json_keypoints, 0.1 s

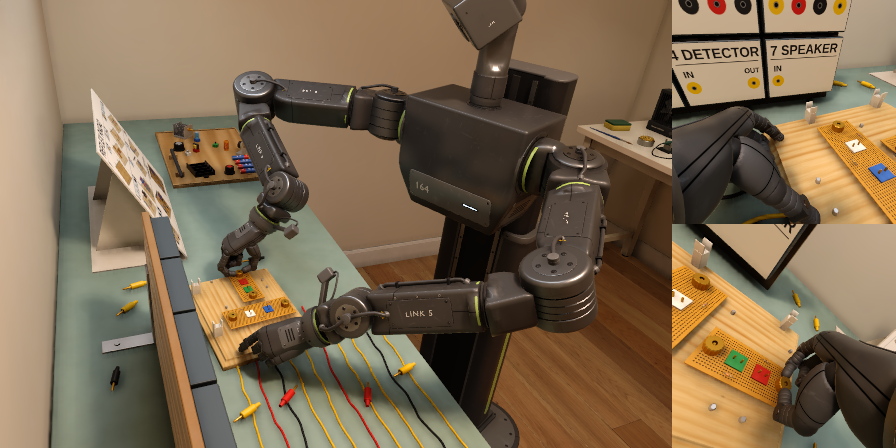R 460 -250 22, 0 1 -100, 89 -47 -1, 3, tips 10 29 89, 16 52 91, 5 37 57, -8 34 51, -17 33 47. L 552 -56 25, -19 -62 -76, -95 30 -1, 57, tips 13 11 103, 13 -81 106, 5 -36 62, -9 -33 56, -18 -33 51. Base. Camera 1036 514 679, -65 -58 -48, -69 72 8
{"right": {"points": [460.6, -250.8, 142.3, 450.0, -244.6, 22.4, 470.5, -255.4, 22.2], "thumb": [9.6, 28.6, 89.5], "index": [15.8, 51.6, 91.2], "middle": [5.4, 37.1, 57.4], "ring": [-8.1, 33.8, 51.4], "little": [-17.2, 32.7, 46.6]}, "left": {"points": [574.2, 17.9, 117.1, 515.2, -44.6, 25.0, 588.3, -67.8, 25.8], "thumb": [12.8, 10.8, 103.1], "index": [13.3, -80.8, 105.5], "middle": [5.4, -36.3, 62.2], "ring": [-8.6, -33.4, 55.7], "little": [-18.3, -32.9, 50.6]}, "base": [0.0, 0.0, 0.000]}

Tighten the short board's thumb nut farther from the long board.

{"right": {"points": [460.5, -251.2, 141.5, 452.0, -244.8, 21.5, 468.2, -256.4, 21.4], "thumb": [18.4, 53.4, 71.4], "index": [21.1, 26.2, 71.1], "middle": [5.4, 37.1, 55.4], "ring": [-8.1, 33.8, 49.4], "little": [-16.6, 32.8, 45.2]}, "left": {"points": [574.3, 17.9, 113.9, 515.7, -44.5, 22.0, 586.2, -66.7, 21.9], "thumb": [13.2, 10.0, 103.5], "index": [10.8, -74.9, 106.4], "middle": [5.4, -36.1, 62.7], "ring": [-8.3, -33.4, 56.0], "little": [-18.2, -32.9, 50.5]}, "base": [-0.1, -0.1, 0.000]}
